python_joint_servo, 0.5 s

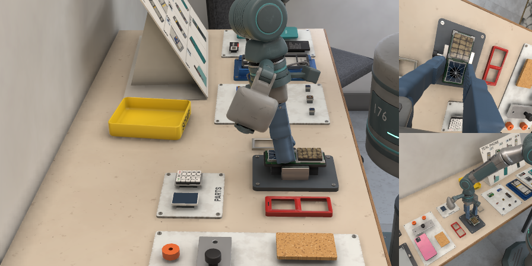R joints -14 38 99 18 48 31, 554 195 52, -11 22 -97, 49 86 13, 41. Torso joints 115. Camera 1088 1061 652, -35 -81 -48, -91 41 -3
arm.servo_j([-0.251, 0.656, 1.723, 0.323, 0.843, 0.534])
arm.gripper.move(0.041)
torso.move(0.115)

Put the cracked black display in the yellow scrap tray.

arm.servo_j([-0.248, 0.634, 1.725, 0.318, 0.861, 0.538])
arm.gripper.move(0.029)
